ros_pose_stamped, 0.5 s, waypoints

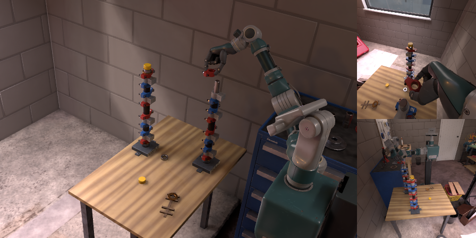R 591 -452 489, 3 51 -86, 100 -4 1, 18, tips 15 23 124, 15 67 125, 7 45 63, -10 43 56, -22 42 51. Base. Camera -70 888 1248, 42 -71 -57, -83 -55 6
pose: {position: {x: 0.5914, y: -0.4522, z: 0.4891}, orientation: {x: -0.697, y: -0.668, z: -0.193, w: 0.179}}
gripper: {position: 0.0178}
thumb: {thumb_x: 0.0145, thumb_y: 0.0234, thumb_z: 0.1242}
index: {index_x: 0.0147, index_y: 0.0672, index_z: 0.1251}
middle: {middle_x: 0.0066, middle_y: 0.0452, middle_z: 0.0627}
ring: {ring_x: -0.0098, ring_y: 0.0425, ring_z: 0.0558}
little: {little_x: -0.0216, little_y: 0.0416, little_z: 0.0508}
base: {forward: 0.0000, left: 0.0000, turn_left: 0.000}

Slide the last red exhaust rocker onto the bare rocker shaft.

pose: {position: {x: 0.5527, y: -0.4872, z: 0.4975}, orientation: {x: -0.635, y: -0.727, z: -0.174, w: 0.194}}
gripper: {position: 0.0024}
thumb: {thumb_x: 0.0167, thumb_y: 0.0462, thumb_z: 0.1180}
index: {index_x: 0.0181, index_y: 0.0453, index_z: 0.1181}
middle: {middle_x: 0.0066, middle_y: 0.0444, middle_z: 0.0633}
ring: {ring_x: -0.0100, ring_y: 0.0424, ring_z: 0.0558}
little: {little_x: -0.0213, little_y: 0.0416, little_z: 0.0508}
base: {forward: 0.0002, left: 0.0000, turn_left: 0.000}
